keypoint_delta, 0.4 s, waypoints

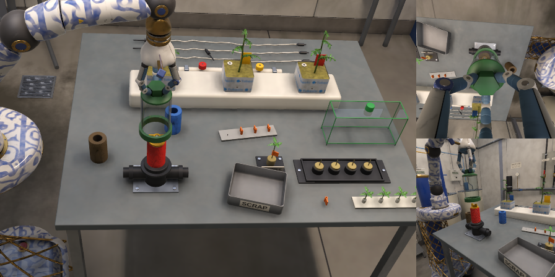R -51 941 1091, 0 100 -1, -93 0 37, 34, tips 0 -23 146, 22 13 146, -22 13 146. Base. Camera 1326, 6 72 69, 100 -9 0

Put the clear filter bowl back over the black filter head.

R504581502487499506513499493t500529484i463478473m536480474 B500500500
